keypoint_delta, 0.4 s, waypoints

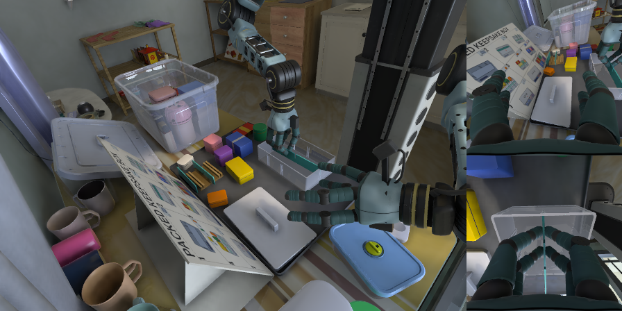R 94 465 584, 0 100 -2, 81 1 58, 0, tips 19 -7 131, 19 6 131, -19 7 131, -19 -6 130. L 99 336 296, -80 28 54, 60 28 75, 112, tips 19 66 131, 19 -66 131, -19 -66 131, -19 66 131. Base. Camera 513, -8 63 77, 99 12 0

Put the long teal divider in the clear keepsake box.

R501513500495499498502499504t500511495i500482490m500481490r500518490 L500500500500500499500500499
